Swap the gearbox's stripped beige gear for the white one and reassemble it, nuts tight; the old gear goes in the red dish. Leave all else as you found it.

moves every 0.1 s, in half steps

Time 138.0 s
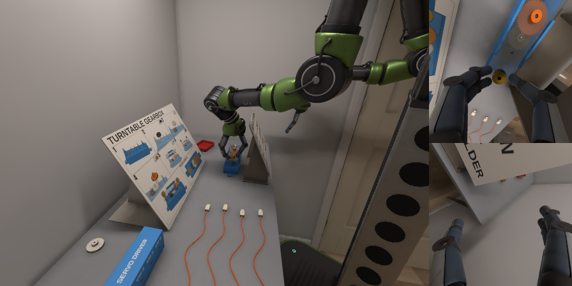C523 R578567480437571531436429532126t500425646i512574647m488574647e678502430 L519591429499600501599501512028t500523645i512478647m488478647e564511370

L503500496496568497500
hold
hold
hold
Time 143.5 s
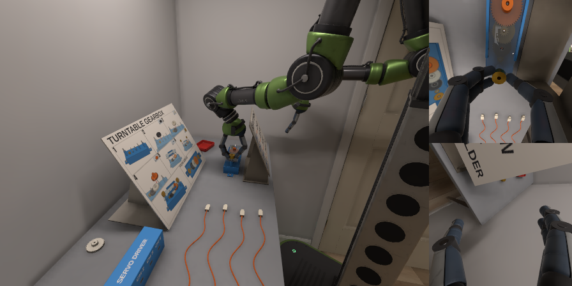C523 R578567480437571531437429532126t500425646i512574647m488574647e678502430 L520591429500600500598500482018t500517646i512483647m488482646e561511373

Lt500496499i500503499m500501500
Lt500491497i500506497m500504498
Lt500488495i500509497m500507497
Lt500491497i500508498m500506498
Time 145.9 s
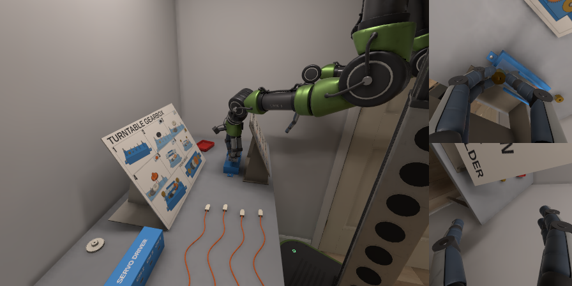C523 R578567480437571531437429532126t500425646i512574647m488574647e678502430 L519591429501600500467500594014t500515645i512484647m488484646e581510352

L500498498
L500496498
L500494498
L500494498
L500492498
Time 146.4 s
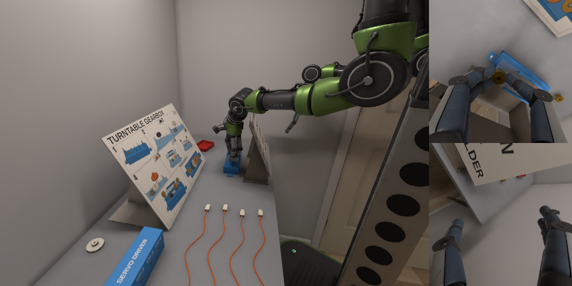C523 R578567480437571531437429532126t500425646i512574647m488574647e678502430 L519590429501600500467500594014t500515645i512484647m488484646e581510352

L500492498
L502492500
L502492500
L502492500t500489496i500511496
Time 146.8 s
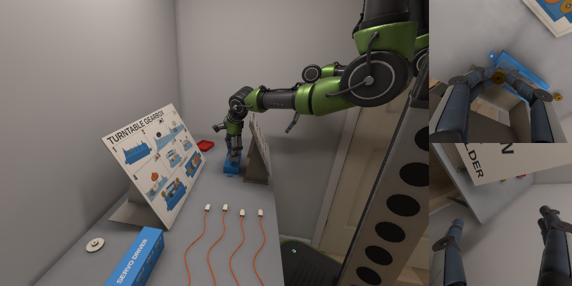C523 R578567480437571531437429531126t500425646i512574647m488574647e678502430 L519589429501600500467500594014t500515645i512484647m488484646e581510352

L500492498
hold
hold
L500498500
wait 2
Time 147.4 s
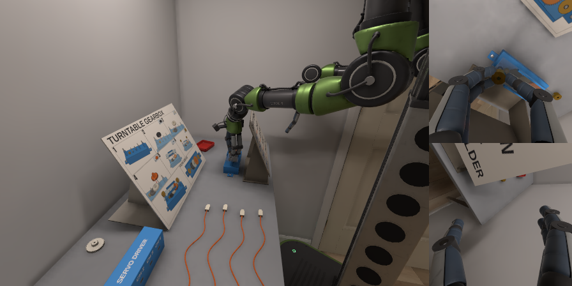C523 R578567480437571531437429531126t500425646i512574647m488574647e678502430 L519588429501600500467500594014t500515645i512484647m488484646e582510352

hold
L496492491498504498500
L490484480497508495500
L483480464498514491500
L480484449498520489500
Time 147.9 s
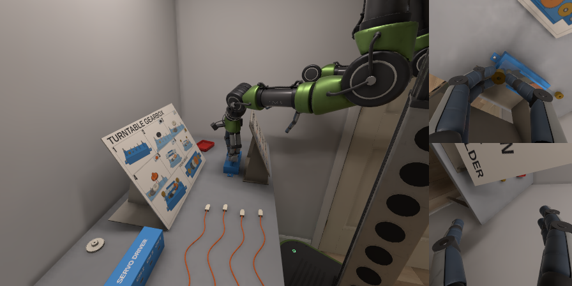C523 R578567480437571531437429532126t500425646i512574647m488574647e678502430 L518586426503600498470502595014t500515645i512484647m488484646e582510353

L482494439502524488500
L485506434507528487500
L495520434510530492500
L500532437511532496500
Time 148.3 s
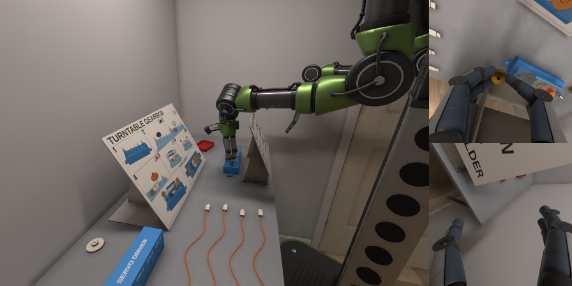C523 R578567480437571531437429531126t500425646i512574647m488574647e678502430 L515586416510600501486501599014t500515645i512484647m488484646e584510356

L512550441507532504500
L517562446504532509500
L523574456499528514500
L523574466495524515500
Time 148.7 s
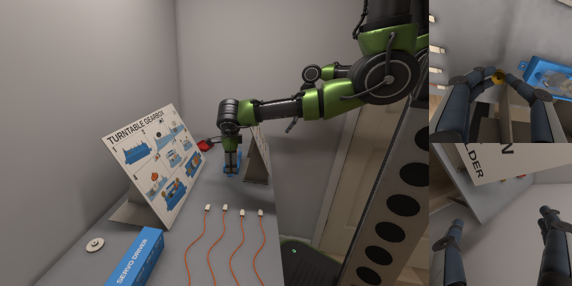C523 R578567480437571531437429531126t500425646i512574647m488574647e678502430 L516595408507600503502497600014t500515645i512484647m488484646e587510358

L519566477493516513500
L511550488
L505534495
L500522498
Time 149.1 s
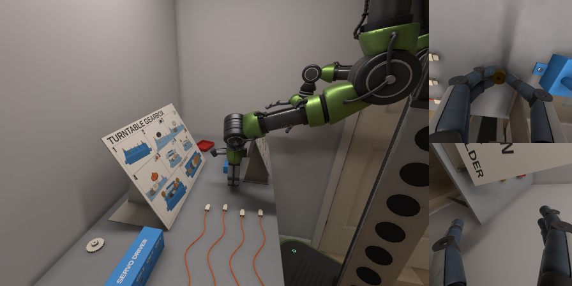C523 R578567480437571531437429531126t500425646i512574647m488574647e678502430 L519606404501600500511500599014t500515645i512484647m488484646e587510358

hold
hold
hold
hold
Lt500495499i500506498m500504499
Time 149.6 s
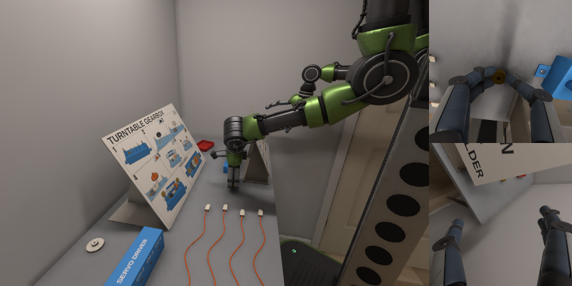C523 R578567480437571531437429531126t500425646i512574647m488574647e678502430 L519607404501600500511500599014t500515645i512484647m488484646e587510358

Lt500499500i500501500m500501500
Lt500501500i500498500m500498500
Lt500502499i500497500m500497500
Lt500503500i500496500m500496500
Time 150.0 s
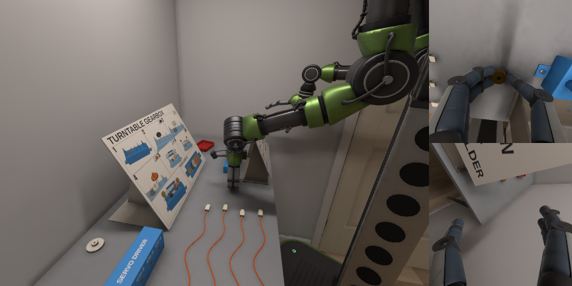C523 R578567480437571531437429531126t500425646i512574647m488574647e678502430 L519607404501600500511500599018t500517645i512482647m488482646e587510358

Lt500509500i500491500m500491500
Lt500517500i500484499m500483500
Lt500521500i500481499m500480500
Li500485500m500486500
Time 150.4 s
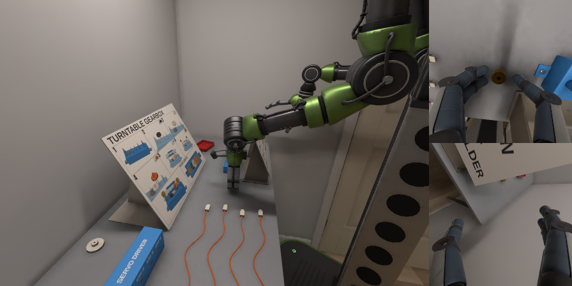C523 R578567480437571531437429531126t500425646i512574647m488574647e678502430 L519607404501600500511500599047t500532645i512469646m488468646e587510358

Lm500492500
hold
hold
L502496500
L502486500
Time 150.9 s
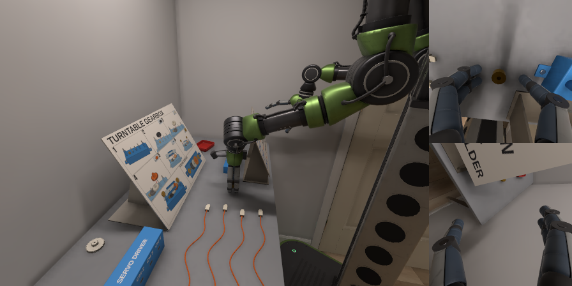C523 R578567480437571531437429531126t500425646i512574647m488574647e678502430 L519607404501600500511500599063t500541645i512460647m488460646e587510358

L500472500500502500500
L498458502500504500500
L493442507501514496500
L482428517502530490500
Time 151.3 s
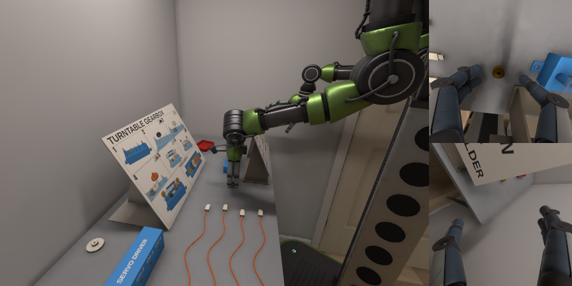C523 R578567480437571531437429531126t500425646i512574647m488574647e678502430 L519603404501600500513500599063t500541645i512460647m488460646e588509357

L476422530503550486500
L473426542505564485500
L478436551507574487500
L482446558508578489500
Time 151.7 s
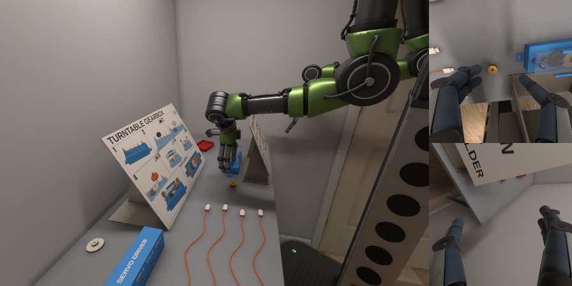C523 R578567480437571531437429531126t500425646i512574647m488574647e678502430 L515590409507600501540496592063t500541645i512460647m488460646e579511361

L492458562509578494500
L501468566511578498500
L509478569512578500500
L514484572511578504500
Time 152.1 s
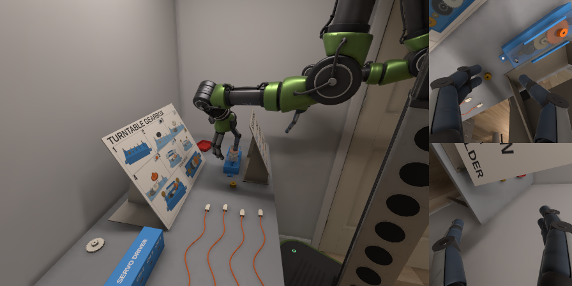C523 R578567480437571531436429531126t500425646i512574647m488574647e678502430 L514583421510599502580491559063t500541645i512460647m488460646e567512366

L520492573509578506500
L526500575506578509500
L530508575504576511500
L532516576502572513500
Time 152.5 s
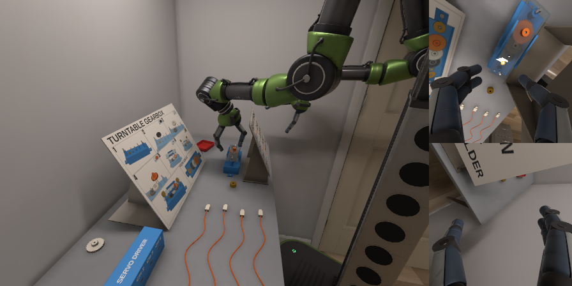C523 R578567480437571531436429532126t500425646i512574647m488574647e678502430 L518582434506600502598494517063t500541645i512460647m488460646e560511373

L531524567500564510500
L525532556500552510500
L519536538499536506500
L510540520499520504500
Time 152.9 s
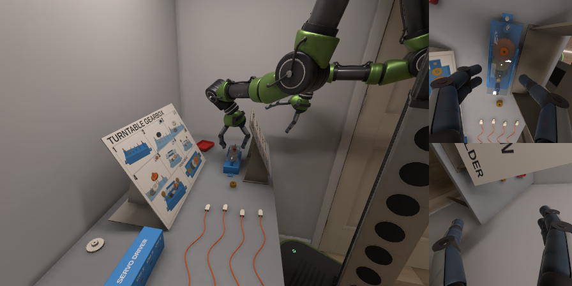C523 R578567480437571531436429532126t500425646i512574647m488574647e678502430 L522588445501600500599499483063t500541645i512460647m488460646e556509382

L505536507
L502530500
L502520498
hold
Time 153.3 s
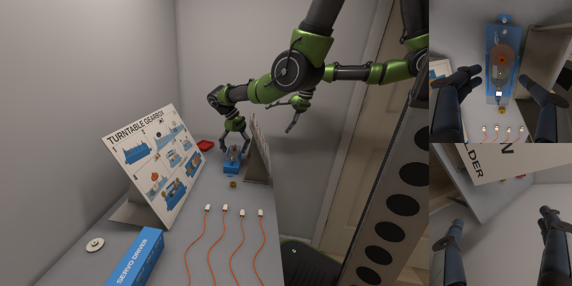C523 R578567480437571531437429532126t500425646i512574647m488574647e678502430 L522593446500600500598500480063t500541645i512460647m488460646e554508385

hold
hold
L500498498t500496500i500504499m500504500
Lt500488500i500512499m500512500
Li500512500
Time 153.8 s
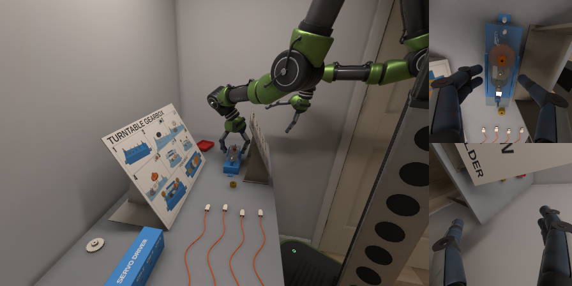C523 R578567480437571531436429532126t500425646i512574647m488574647e678502430 L523594446500600500598500480060t500539645i512462646m488462646e554508385

Lt500493500i500507500m500507500
Li500502500m500502500
Lt500491498i500505499m500505499
Lt500486497i500510498m500510498
hold
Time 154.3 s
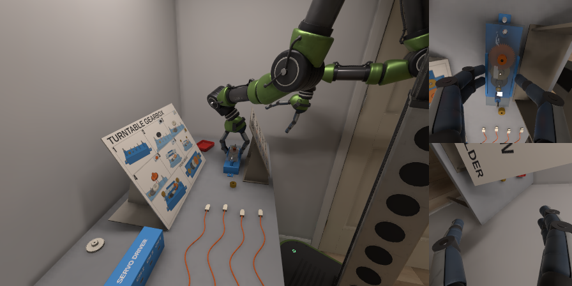C523 R578567480437571531437429532126t500425646i512574647m488574647e678502430 L523594446500600500598500480048t500532645i512468647m488468647e554508385

L500498498t500485496i500512497m500512497
L500490498
L500482498t500486497
L502474498
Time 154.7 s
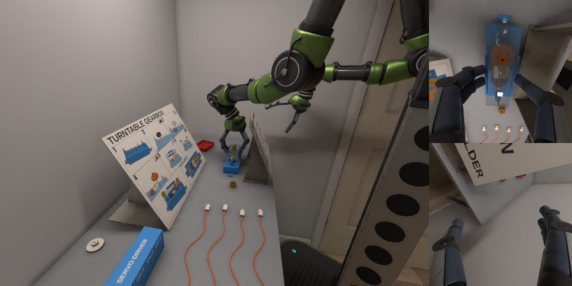C523 R578567480437571531436429532126t500425646i512574647m488574647e678502430 L522592446500600500598500480047t500532645i512468646m488468646e555508384

L500472498
L493470493500496502500
L481470484500488502500
L462468468499480504500
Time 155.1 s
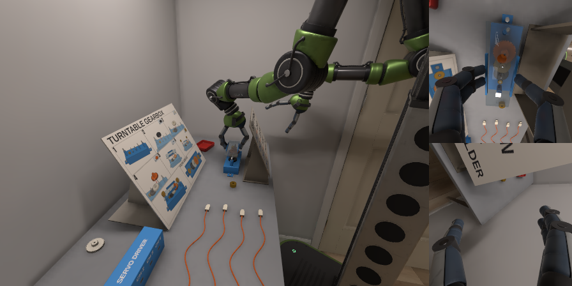C523 R578567480437571531437429532126t500425646i512574647m488574647e678502430 L521587444499600500599501484047t500532645i512468646m488468646e556509382

L447466451499472506500
L436470434500470508500
L433480425502472509500
L438494422503480507500
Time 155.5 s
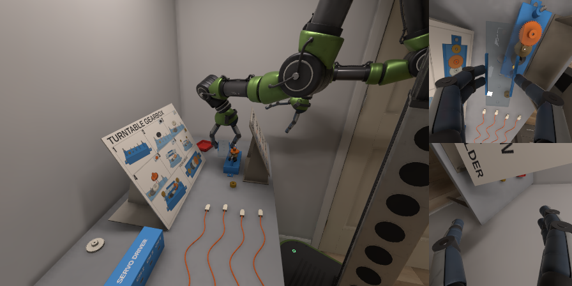C523 R578567480437571531437429532126t500425646i512574647m488574647e678502430 L510583434495600500600505500047t500532645i512468646m488468646e557510377

L447508426502486502500
L456524432500490500500
L467538438500494498500
L476554448501498496500
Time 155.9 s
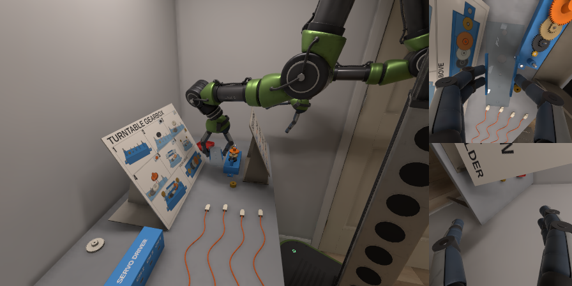C523 R578567480437571531436429532126t500425646i512574647m488574647e678502430 L502587422496600501600504506047t500532645i512468646m488468646e557510374

L485566454499500496500
L491580465499500494500
L495584475497500495500
L497576485
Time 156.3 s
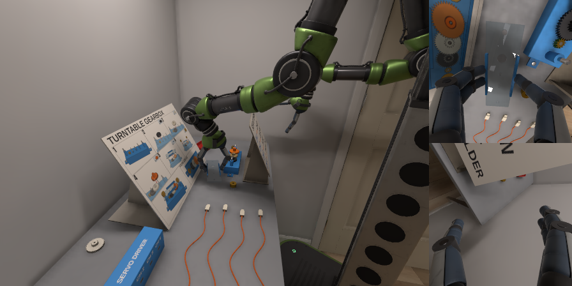C523 R578567480437571531436429532126t500425646i512574647m488574647e678502430 L500601417500600500600500506047t500532645i512468646m488468646e552509375

L500558492
L502538498
L502524498
hold
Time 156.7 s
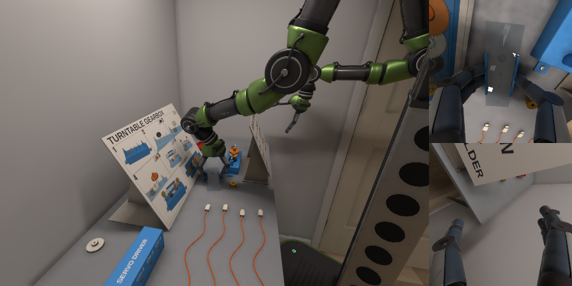C523 R578567480437571531436430532126t500425646i512574647m488574647e678502430 L500607416500600499600500506047t500532645i512468646m488468646e547508378

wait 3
Lt500489498i500509499m500509499
Lt500496500i500503500m500503500
Lt500501500i500499500m500499500
Lt500502500i500498500m500498500
Lt500503500i500497500m500497500
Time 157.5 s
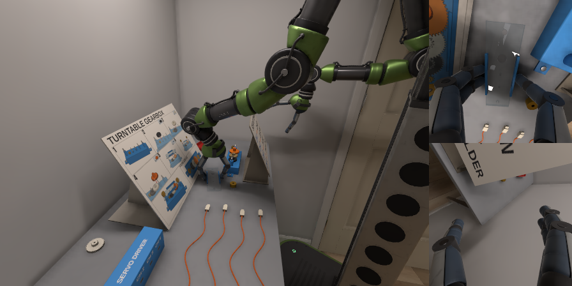C523 R578567480437571531436429532126t500425646i512574647m488574647e678502430 L500608416499600500600501506050t500534645i512466646m488466647e547508378

Lt500504500i500496500m500496500
Lt500506500i500496500m500495500
Lt500506500
Lt500505500m500496500
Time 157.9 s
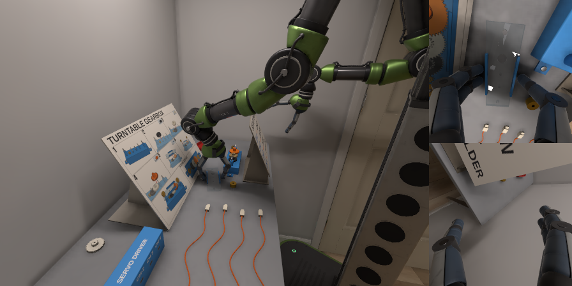C523 R578567480437571531436429532126t500425646i512574647m488574647e678502430 L500608416499600500600501506060t500540645i512462646m488462647e547508378

Lt500502500
Lt500500501
L500492500t500499500m500499500
L502482498m500501500
L503470496
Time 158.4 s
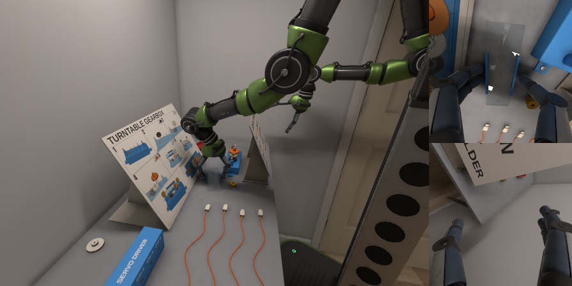C523 R578567480437571531436429532126t500425646i512574647m488574647e678502430 L500608416499600499600501506062t500540646i512462646m488460647e548508378

L507462493
L513460486
L516464481
L514476482
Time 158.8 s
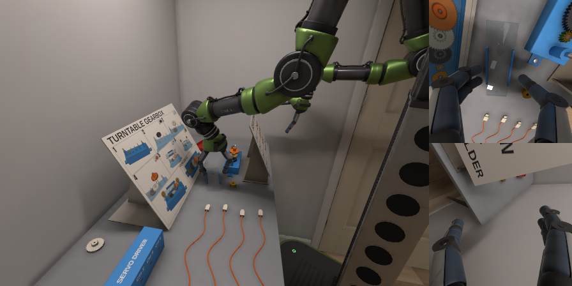C523 R578567480437571531437429532126t500425646i512574647m488574647e678502430 L502601414499600500600501506061t500540645i512462646m488461647e553510374

L508488489
hold
hold
hold
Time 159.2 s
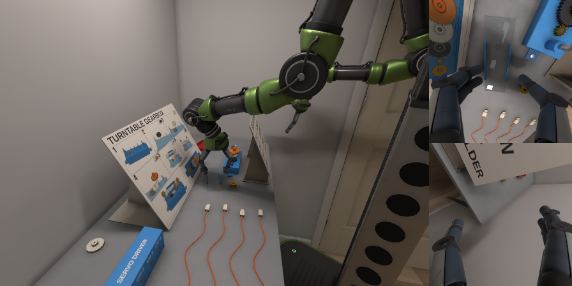C523 R578567480437571531436429532126t500425646i512574647m488574647e678502430 L503599413499600500600501506061t500540645i512462646m488461647e555510373

Lt500502501i500498501m500499501
Lt500510502i500489502m500490502
Lt500523502i500479502m500477502
Lt500530500i500470500m500471500
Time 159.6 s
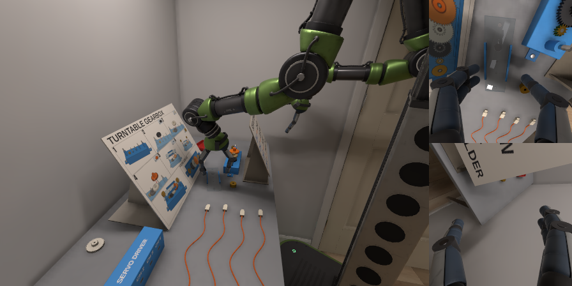C523 R578567480437571531436429532126t500425646i512574647m488574647e678502430 L503599413499600500600501506072t500545647i512456648m488456648e555510373

Lt500523499i500477499m500474498
Lt500515498i500483498
hold
Lt500503499i500496499
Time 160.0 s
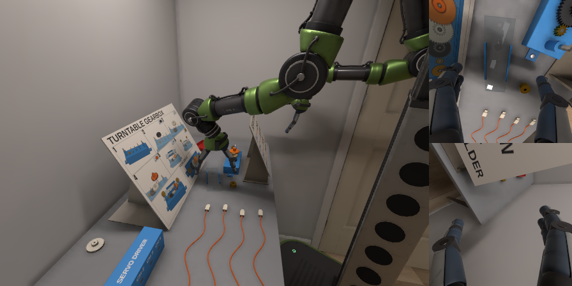C523 R578567480437571531436429532126t500425646i512574647m488574647e678502430 L503599413499600500600501506126t500574646i512427647m488427647e555510373

hold
L502494498t500492500i500508500m500508500
L502486498t500488500i500512500m500512500
L502474500502498500500
L504460501502496500500t500490499i500510499m500510499
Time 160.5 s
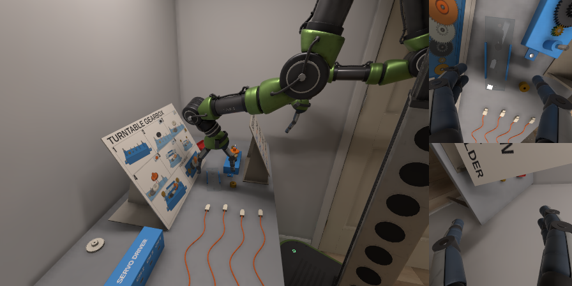C523 R578567480437571531436429532126t500425646i512574647m488574647e678502430 L503598413499600500600501506113t500566646i512435647m488436647e555510373

L509446508504490501500t500489499i500510499m500510499
L517436516506482501500t500489500i500511500m500511500
L525438529510478500500t500488500i500512500m500512500
L534448546515480499500t500488496i500512497m500512497
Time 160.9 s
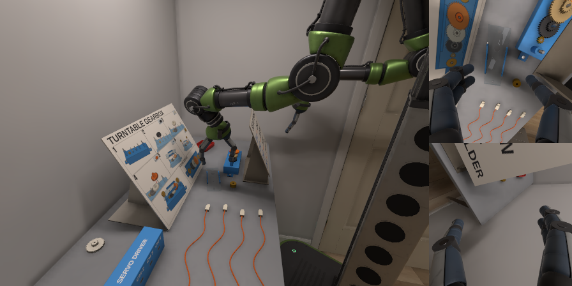C523 R578567480437571531436429532126t500425646i512574647m488574647e678502430 L505588416499600503599501515086t500552646i512449647m488449647e561511370

L542466566517492495500t500488493i500512494m500512494
L550482587520506492500t500487487i500513487m500513487
L555500603516524491500t500492493i500505496m500505496
L555512613512538492500t500495499i500503499m500503499
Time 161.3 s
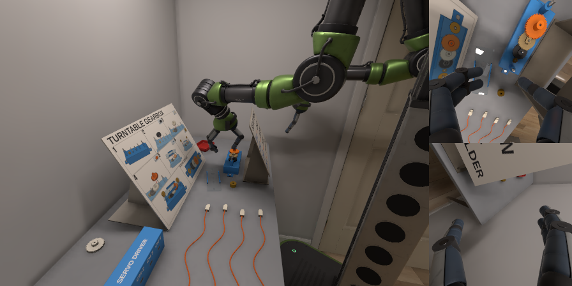C523 R578567480437571531437429531126t500425646i512574647m488574647e678502430 L512584429502599513599496514054t500536635i512465637m488465637e562511370

L553522613502548498500t500497494i500503493m500503493
L550528606493548503500t500498499i500503498m500503498
L544532588484542507500t500500496i500500496m500500496
L534530566482530511500t500500499i500499500m500499500
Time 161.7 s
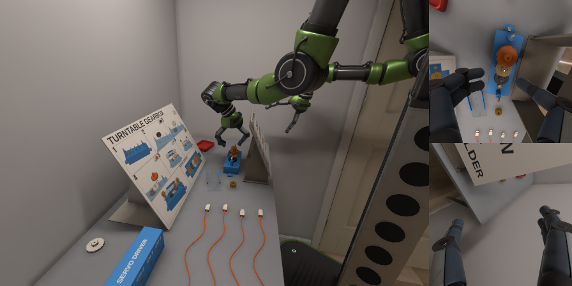C523 R578567480437571531436430532126t500425646i512574647m488574647e678502430 L520588446505599511599496490050t500534633i512467635m488467635e555509382

L524526544484518509500t500495498i500504498m500503498
L514522521488508508500t500500499i500500499m500500499
L508520510t500496499i500503499m500503499
L502520500t500501498i500500497m500500497
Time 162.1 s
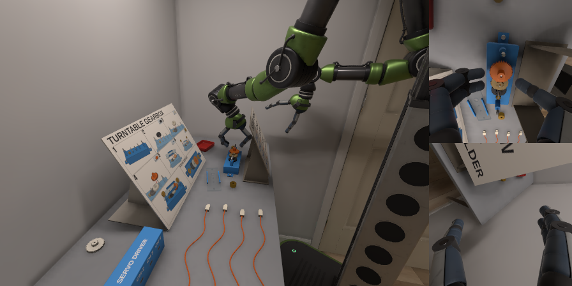C523 R578567480437571531437429532126t500425646i512574647m488574647e679502430 L524593453500600500598500480047t500532631i512468633m488468633e552507390

L502520498t500498499i500501499m500501499
L500520498500500500500t500494496i500505496m500505496
L500520500t500502500i500500499m500500499
L500520500t500503500i500499499
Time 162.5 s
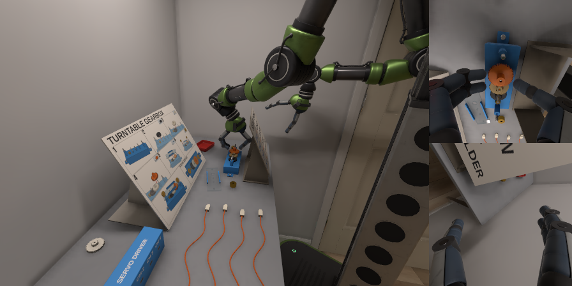C523 R578567480437571531437429532126t500425646i512574647m488574647e679502430 L524596453500600500598500480041t500528629i512471631m488470631e551506392

L500518498
hold
hold
hold
hold
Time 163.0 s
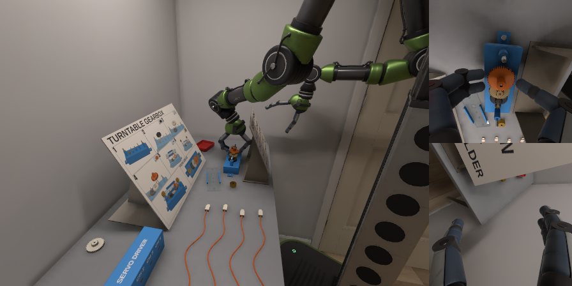C523 R578567480437571531437429532126t500425646i512574647m488574647e679502430 L524599453500600500598500480047t500533630i512469630m488469631e550505393

Lt500495500i500505500m500505500
hold
Lt500495500i500505500m500505500
Lt500495500i500505500m500505500
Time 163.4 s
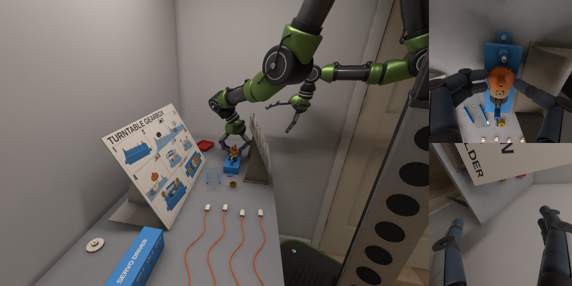C523 R578567480437571531437429532126t500425646i512574647m488574647e679502430 L524599453500600500598500480037t500528630i512473630m488474631e550505393

Lt500495500i500505500m500505500
Lt500495500i500505500m500505500
Lt500495500i500505500m500505500
Lt500495500i500499500m500500499
L502500498t500498499i500502499m500502499
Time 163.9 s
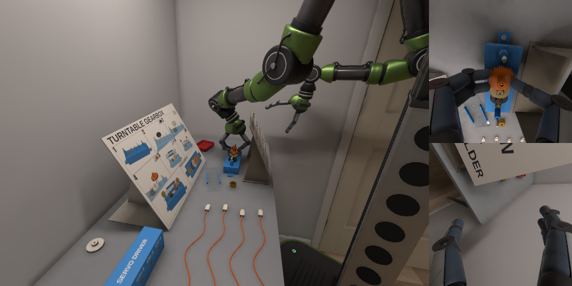C523 R578567480437571531437429532126t500425646i512574647m488574647e678502430 L524599453500600500598500480029t500523630i512476631m488477631e550505393

Lt500495497i500504498m500504498
Lt500492495i500508497m500508497
Lt500491495i500509497m500509497
L500494498
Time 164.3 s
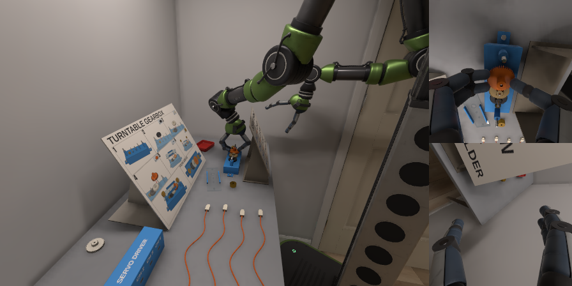C523 R578567480437571531436429532126t500425646i512574647m488574647e678502430 L524599453500600500598500480029t500523629i512476631m488477631e550505393

L500486498m500508497
L500478498
L502474498
L500472500500498500500
